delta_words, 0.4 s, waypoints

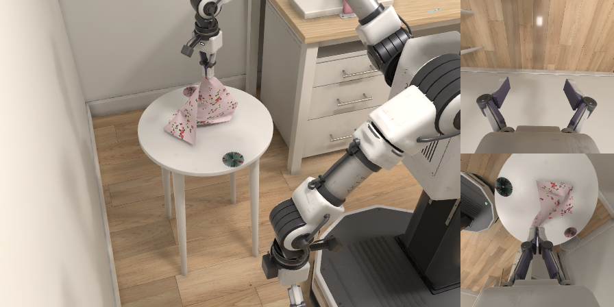R -63 806 1174, 0 100 0, -86 0 51, 1. L 108 860 494, 0 100 0, 29 0 -96, 96. Camera 1662, 0 70 72, 100 0 0

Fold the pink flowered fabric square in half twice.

R right 14 up 19 near 14 cw 4 open 1 L right 0 tipaway 0
